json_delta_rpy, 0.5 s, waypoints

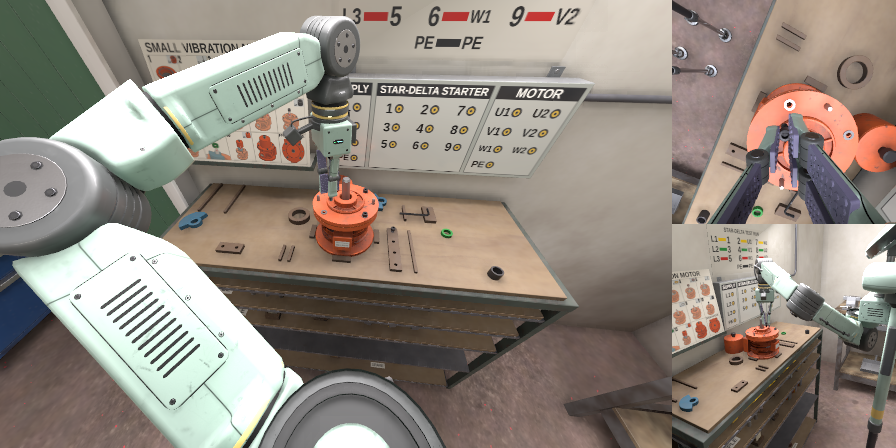R 650 87 213, 0 0 -100, 87 48 0, 9. Base. Head 9 43. Camera 238 12 494, 72 11 -68, 15 -99 0

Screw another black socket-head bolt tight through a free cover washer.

{"arm": {"position": {"x": -4.3, "y": 17.8, "z": -29.6}, "rotation": {"roll": 0.0, "pitch": 0.0, "yaw": 0.6}, "grip": 0.06}}
